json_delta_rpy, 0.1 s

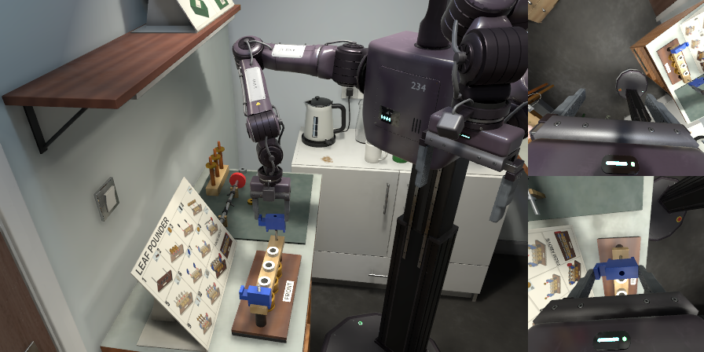R 370 -228 198, 3 3 -100, -67 74 0, 78. L 436 309 571, -1 -1 -100, 0 -100 1, 110. Base. Camera 976 539 930, -52 -68 -52, -78 62 -4

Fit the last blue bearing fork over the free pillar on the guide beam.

{"right": {"position": {"x": -10.2, "y": -21.6, "z": -5.6}, "rotation": {"roll": 0.4, "pitch": -0.2, "yaw": 4.2}, "grip": 0.45}, "left": {"position": {"x": -1.2, "y": -1.7, "z": 0.7}}, "base": {"forward": 0.1, "left": 0.1, "turn_left": -0.1}}
